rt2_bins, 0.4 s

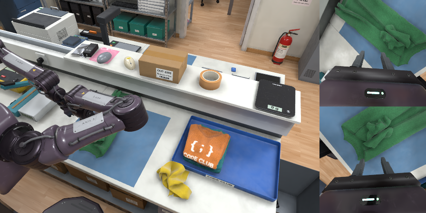R 365 -171 120, 17 0 -98, 92 -35 16, 49. L 440 -18 139, 39 -7 -92, -75 -60 -27, 49. Base. Camera -108 -712 975, 64 28 -72, 40 -92 -1

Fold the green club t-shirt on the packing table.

0 121 124 123 123 128 163 141 92 116 119 122 135 75 141 128 128 128
